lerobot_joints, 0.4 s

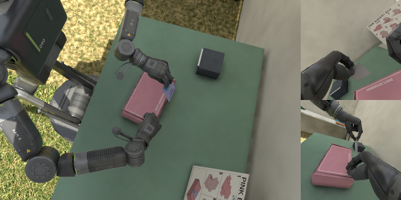R joints 47 39 -55 75 111 -61 -51, 480 -124 132, -19 38 -91, 39 88 28, 0, tips 15 43 124, 24 51 125, 6 52 125, -10 41 60, -21 41 55. L joints 62 29 -90 111 -8 -76 88, 517 32 201, 53 -6 -84, -84 10 -54, 0, tips 15 -43 124, 23 -55 125, 6 -54 125, -10 -42 56, -22 -42 51. Torso joints 378. Base. Camera 544 -383 1153, -7 32 -94, 96 29 3
{"right_j1.pos": 47.1, "right_j2.pos": 38.7, "right_j3.pos": -54.8, "right_j4.pos": 75.2, "right_j5.pos": 110.7, "right_j6.pos": -60.8, "right_j7.pos": -51.3, "right_grip.pos": 0, "right_thumb_x.pos": 15.0, "right_thumb_y.pos": 42.7, "right_thumb_z.pos": 123.7, "right_index_x.pos": 24.2, "right_index_y.pos": 51.2, "right_index_z.pos": 125.0, "right_middle_x.pos": 6.0, "right_middle_y.pos": 52.1, "right_middle_z.pos": 124.6, "right_ring_x.pos": -9.7, "right_ring_y.pos": 40.8, "right_ring_z.pos": 60.4, "right_little_x.pos": -21.3, "right_little_y.pos": 40.5, "right_little_z.pos": 54.7, "left_j1.pos": 61.7, "left_j2.pos": 29.3, "left_j3.pos": -89.8, "left_j4.pos": 111.1, "left_j5.pos": -7.8, "left_j6.pos": -75.8, "left_j7.pos": 88.3, "left_grip.pos": 0, "left_thumb_x.pos": 14.7, "left_thumb_y.pos": -42.6, "left_thumb_z.pos": 123.7, "left_index_x.pos": 23.4, "left_index_y.pos": -54.7, "left_index_z.pos": 124.7, "left_middle_x.pos": 5.8, "left_middle_y.pos": -54.2, "left_middle_z.pos": 125.0, "left_ring_x.pos": -10.1, "left_ring_y.pos": -42.3, "left_ring_z.pos": 55.9, "left_little_x.pos": -22.0, "left_little_y.pos": -42.2, "left_little_z.pos": 50.6, "t1.pos": 378.2, "forward.pos": 0.0, "left.pos": 0.0, "turn_left.pos": 0.0}

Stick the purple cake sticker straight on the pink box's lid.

{"right_j1.pos": 47.1, "right_j2.pos": 38.7, "right_j3.pos": -54.8, "right_j4.pos": 75.3, "right_j5.pos": 110.7, "right_j6.pos": -60.7, "right_j7.pos": -51.2, "right_grip.pos": 0, "right_thumb_x.pos": 15.0, "right_thumb_y.pos": 45.7, "right_thumb_z.pos": 122.6, "right_index_x.pos": 23.6, "right_index_y.pos": 49.3, "right_index_z.pos": 124.2, "right_middle_x.pos": 6.0, "right_middle_y.pos": 51.1, "right_middle_z.pos": 124.3, "right_ring_x.pos": -9.8, "right_ring_y.pos": 40.5, "right_ring_z.pos": 60.4, "right_little_x.pos": -21.0, "right_little_y.pos": 40.5, "right_little_z.pos": 54.7, "left_j1.pos": 62.2, "left_j2.pos": 21.4, "left_j3.pos": -89.4, "left_j4.pos": 111.9, "left_j5.pos": -2.6, "left_j6.pos": -83.1, "left_j7.pos": 85.7, "left_grip.pos": 0, "left_thumb_x.pos": 15.9, "left_thumb_y.pos": -48.2, "left_thumb_z.pos": 122.0, "left_index_x.pos": 23.1, "left_index_y.pos": -51.4, "left_index_z.pos": 123.4, "left_middle_x.pos": 5.8, "left_middle_y.pos": -50.4, "left_middle_z.pos": 123.1, "left_ring_x.pos": -10.3, "left_ring_y.pos": -42.1, "left_ring_z.pos": 56.2, "left_little_x.pos": -21.7, "left_little_y.pos": -42.2, "left_little_z.pos": 50.4, "t1.pos": 378.0, "forward.pos": 0.0, "left.pos": 0.0, "turn_left.pos": 0.0}
